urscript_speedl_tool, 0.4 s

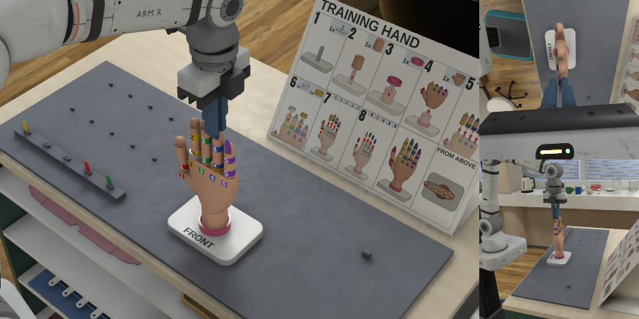R -37 762 892, -1 100 -2, 64 2 77, 8. Camera 1906, 0 68 73, 100 0 0

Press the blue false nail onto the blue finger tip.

speedl(in_tool([0.000, 0.001, -0.013, 0.09, 0.02, 0.00]), a=5)
rq_move(234)
